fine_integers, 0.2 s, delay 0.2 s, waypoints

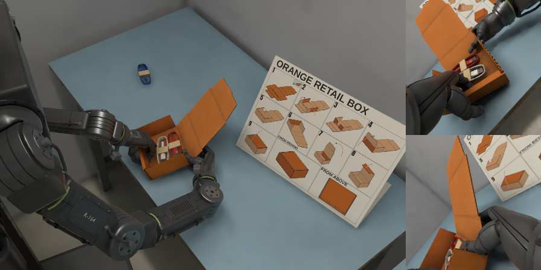R 468 34 854, -33 93 -14, 94 31 -10, 24, tips 12 20 105, 18 57 105, 3 56 105, -11 57 102, -23 58 92. L 337 87 818, -1 0 -100, -100 -6 1, 27, tips 13 -20 104, 18 -57 105, 3 -61 106, -10 -60 102, -23 -61 92. Base. Camera 161 -747 1878, 27 60 -75, 91 -41 0
46808,3413,85414,-11101,-14035,-8298,2384,1209,1983,10470,1780,5672,10516,299,5582,10523,-1062,5692,10214,-2311,5836,9180,33744,8664,81819,22834,-21476,-59,2689,1310,-1957,10444,1754,-5743,10516,324,-6069,10552,-1022,-6038,10199,-2305,-6110,9174,0,0,0

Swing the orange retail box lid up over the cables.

46918,3549,84651,-11229,-13589,-8125,3474,719,881,10450,1753,5436,10478,331,5652,10543,-1064,5688,10217,-2296,5866,9176,34156,8953,81132,22793,-21457,-174,4907,1322,-1957,10445,1772,-8613,10447,286,-7563,10860,-1014,-5837,10175,-2349,-6050,9173,-4,-6,-5
